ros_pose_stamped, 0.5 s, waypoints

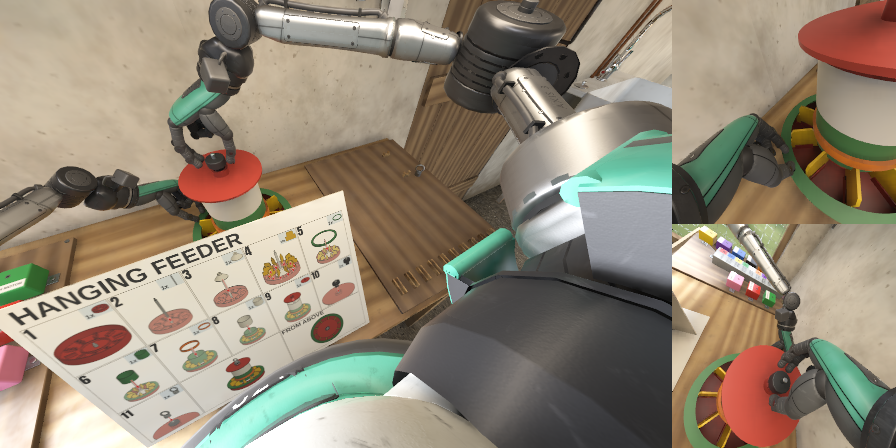R 511 -35 244, 0 0 -100, 43 90 0, 42, tips 15 18 124, 24 75 126, 6 76 125, -10 40 66, -21 39 59. L 586 60 59, -27 -32 -91, -78 62 2, 5, tips 15 -32 124, 16 -61 125, 6 -44 74, -10 -40 66, -21 -39 60. Base. Head -31 50. Camera 88 -40 518, 50 -33 -80, -52 -85 3
right_pose: {position: {x: 0.5113, y: -0.0348, z: 0.2444}, orientation: {x: 0.223, y: 0.975, z: 0.000, w: 0.001}}
right_gripper: {position: 0.0424}
right_thumb: {thumb_x: 0.0149, thumb_y: 0.0181, thumb_z: 0.1244}
right_index: {index_x: 0.0240, index_y: 0.0752, index_z: 0.1256}
right_middle: {middle_x: 0.0057, middle_y: 0.0758, middle_z: 0.1255}
right_ring: {ring_x: -0.0096, ring_y: 0.0404, ring_z: 0.0656}
right_little: {little_x: -0.0214, little_y: 0.0393, little_z: 0.0593}
left_pose: {position: {x: 0.5861, y: 0.0602, z: 0.0588}, orientation: {x: 0.426, y: -0.879, z: 0.084, w: 0.197}}
left_gripper: {position: 0.0051}
left_thumb: {thumb_x: 0.0147, thumb_y: -0.0325, thumb_z: 0.1244}
left_index: {index_x: 0.0156, index_y: -0.0615, index_z: 0.1253}
left_middle: {middle_x: 0.0062, middle_y: -0.0437, middle_z: 0.0745}
left_ring: {ring_x: -0.0098, ring_y: -0.0403, ring_z: 0.0664}
left_little: {little_x: -0.0215, little_y: -0.0390, little_z: 0.0600}
base: {forward: 0.0000, left: 0.0000, turn_left: 0.000}
head: {pan: -0.549, tilt: 0.878}

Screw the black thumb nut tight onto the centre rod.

right_pose: {position: {x: 0.5103, y: -0.0352, z: 0.2437}, orientation: {x: -0.297, y: 0.955, z: -0.002, w: -0.005}}
right_gripper: {position: 0.0429}
right_thumb: {thumb_x: 0.0149, thumb_y: 0.0182, thumb_z: 0.1244}
right_middle: {middle_x: 0.0057, middle_y: 0.0759, middle_z: 0.1254}
right_ring: {ring_x: -0.0097, ring_y: 0.0405, ring_z: 0.0658}
right_little: {little_x: -0.0212, little_y: 0.0394, little_z: 0.0593}
left_pose: {position: {x: 0.5865, y: 0.0601, z: 0.0578}, orientation: {x: 0.426, y: -0.879, z: 0.085, w: 0.197}}
left_thumb: {thumb_x: 0.0142, thumb_y: -0.0329, thumb_z: 0.1243}
left_index: {index_x: 0.0154, index_y: -0.0618, index_z: 0.1253}
left_middle: {middle_x: 0.0061, middle_y: -0.0436, middle_z: 0.0751}
left_ring: {ring_x: -0.0099, ring_y: -0.0406, ring_z: 0.0662}
left_little: {little_x: -0.0213, little_y: -0.0390, little_z: 0.0601}
base: {forward: 0.0001, left: 0.0001, turn_left: 0.000}
